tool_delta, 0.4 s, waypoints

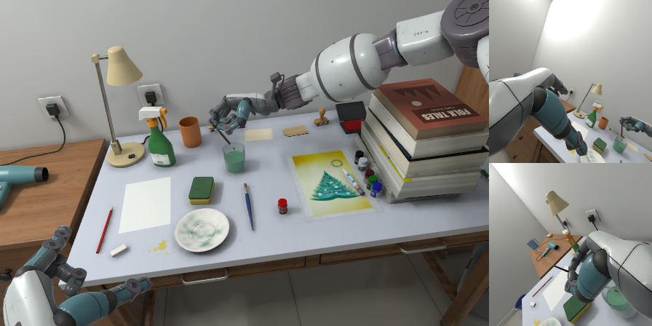R -126 519 794, -68 43 -59, -66 -1 75, 0, tips 24 48 133, 28 66 136, 9 55 81. L -242 387 276, 17 43 89, 83 43 -37, 83, tips 21 14 152, 22 -126 154, 8 -54 93. Camera 713, -5 63 77, 100 8 0

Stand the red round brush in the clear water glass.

R449502515499499501500t500502499i500498498m500499500 L500500500500500500501t500500500i500496498m500500500
